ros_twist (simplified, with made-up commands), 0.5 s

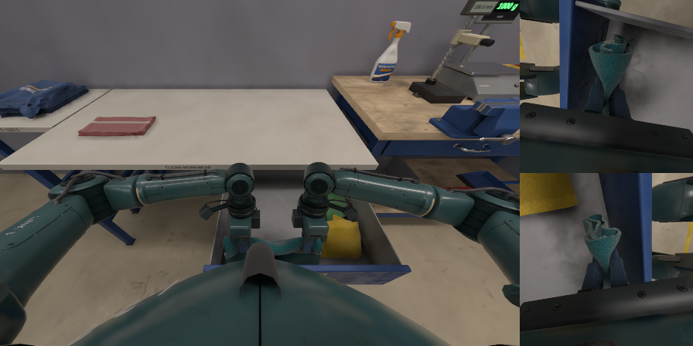R 300 -126 777, -32 1 -95, -95 0 32, 10. L 300 45 774, -32 0 -95, 95 -1 -32, 9. Base. Head 0 46. Camera 110 0 1256, 70 0 -72, 0 -100 0

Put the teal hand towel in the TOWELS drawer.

right_twist: {linear: {x: 0.072, y: 0.001, z: -0.063}, angular: {x: 0.00, y: 0.25, z: 0.00}}
right_gripper: {position: 0.006}
left_twist: {linear: {x: 0.070, y: 0.000, z: -0.064}, angular: {x: 0.00, y: 0.24, z: 0.00}}
left_gripper: {position: 0.006}
cmd_vel: {linear: {x: 0.000, y: 0.000}, angular: {z: 0.000}}
head: {pan: 0.00, tilt: 0.00}
